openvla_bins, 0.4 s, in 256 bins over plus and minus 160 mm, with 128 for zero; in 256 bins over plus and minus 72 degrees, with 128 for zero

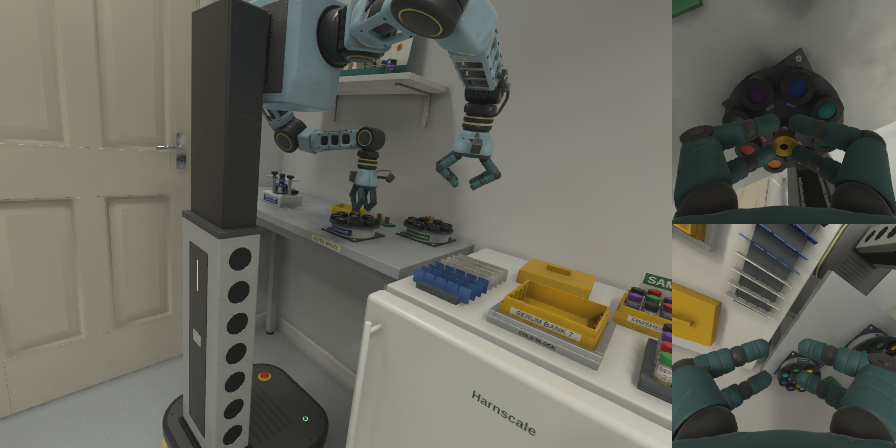R 291 -79 766, -6 91 41, -96 -17 24, 24, tips 18 -20 109, 19 20 109, -19 20 109, -19 -20 109. L 77 -37 1027, -11 96 25, 19 27 -95, 7, tips 19 12 110, 19 -11 109, -19 -16 111, -19 16 112. Base. Camera 1130, 11 -96 -25

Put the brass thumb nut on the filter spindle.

128 128 128 128 128 128 54 128 128 128 128 128 128 128 128 128 128 128 128 125 131 120 120 192 145 16 128 128 128 128 128 128 128 128 128 128 128 128 128 128 128
